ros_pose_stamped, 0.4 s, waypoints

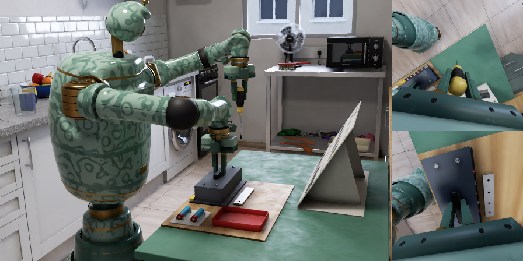R 424 12 76, 0 0 -100, 100 -9 0, 15. L 433 309 274, -2 4 -100, 77 64 1, 30. Base. Camera 768 -1375 568, -28 93 -24, 96 28 -3
right_pose: {position: {x: 0.4235, y: 0.0117, z: 0.0755}, orientation: {x: -0.738, y: -0.675, z: 0.000, w: 0.002}}
right_gripper: {position: 0.0154}
left_pose: {position: {x: 0.4329, y: 0.3092, z: 0.2744}, orientation: {x: -0.425, y: -0.905, z: -0.012, w: 0.016}}
left_gripper: {position: 0.0299}
base: {forward: 0.0000, left: 0.0000, turn_left: 0.000}

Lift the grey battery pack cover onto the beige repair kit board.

right_pose: {position: {x: 0.4235, y: 0.0116, z: 0.0761}, orientation: {x: -0.738, y: -0.675, z: 0.001, w: 0.003}}
right_gripper: {position: 0.0364}
left_pose: {position: {x: 0.4344, y: 0.2829, z: 0.2738}, orientation: {x: -0.499, y: -0.867, z: -0.011, w: 0.012}}
left_gripper: {position: 0.0190}
base: {forward: 0.0001, left: -0.0001, turn_left: 0.000}
